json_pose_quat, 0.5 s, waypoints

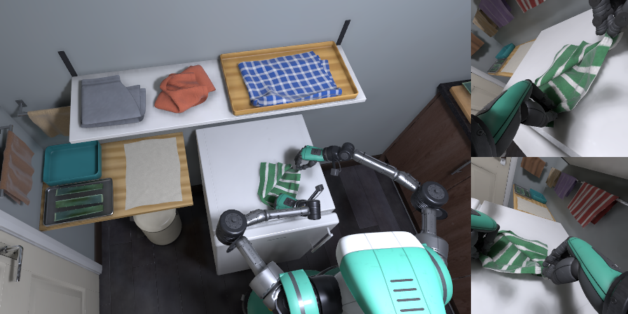R 572 -10 100, -2 28 -96, 53 82 22, 0, tips 15 37 125, 21 51 126, 4 48 126, -13 47 122, -28 49 110. L 437 84 20, 6 -3 -100, -70 -72 -2, 0, tips 15 -35 126, 22 -49 125, 5 -50 125, -13 -47 121, -27 -49 109. Base. Camera 19 432 1360, 45 -13 -88, -19 -98 4
{"right": {"position": [0.572, -0.010, 0.100], "rotation": [0.047, -0.274, -0.952, -0.131], "gripper": 0.000, "thumb": [0.015, 0.037, 0.125], "index": [0.021, 0.051, 0.126], "middle": [0.004, 0.048, 0.126], "ring": [-0.013, 0.047, 0.122], "little": [-0.028, 0.049, 0.110]}, "left": {"position": [0.437, 0.084, 0.020], "rotation": [0.003, 0.926, -0.376, 0.032], "gripper": 0.000, "thumb": [0.015, -0.035, 0.126], "index": [0.022, -0.049, 0.125], "middle": [0.005, -0.050, 0.125], "ring": [-0.013, -0.047, 0.121], "little": [-0.027, -0.049, 0.109]}, "base": [0.000, 0.000, 0.000]}

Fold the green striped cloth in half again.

{"right": {"position": [0.573, -0.010, 0.115], "thumb": [0.016, 0.050, 0.120], "index": [0.020, 0.044, 0.123], "middle": [0.005, 0.043, 0.124], "ring": [-0.013, 0.046, 0.122], "little": [-0.028, 0.050, 0.110]}, "left": {"position": [0.437, 0.088, 0.040], "rotation": [-0.007, 0.917, -0.396, 0.046], "thumb": [0.016, -0.051, 0.121], "index": [0.021, -0.041, 0.122], "middle": [0.004, -0.047, 0.124], "ring": [-0.013, -0.047, 0.122]}}
